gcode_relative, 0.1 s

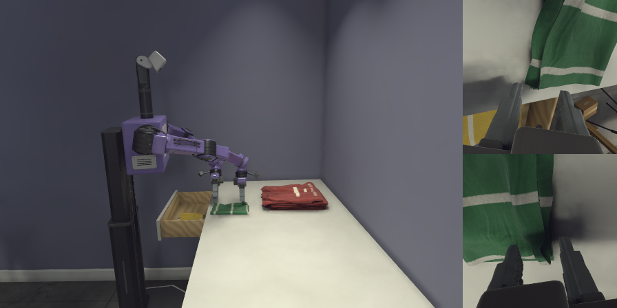R 524 68 847, -3 -16 -99, 14 98 -17, 42. L 377 124 853, -8 -54 -84, -12 -83 54, 38. Base. Camera 282 -1547 1456, 11 97 -21, 99 -12 -3

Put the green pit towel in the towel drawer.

T1 G91 G1 X-1.1 Y-4.6 Z8.4 A0.9 B-0.2 C0.0 S45.5
T2 G91 G1 X-1.0 Y-6.9 Z8.1 A3.6 B-0.3 C0.0 S42.9
